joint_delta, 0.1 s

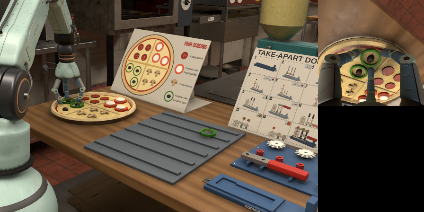R joints -41 41 83 -5 51 41, 429 382 31, 0 1 -100, 100 5 0, 58, tips 0 -38 146, 32 18 146, -31 18 146. Torso joints 289. Base. Camera -391 -812 500, 71 62 -33, 67 -74 3

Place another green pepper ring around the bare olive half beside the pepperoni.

R501499500501501498508t500498500i503502500m494504500 B500500500
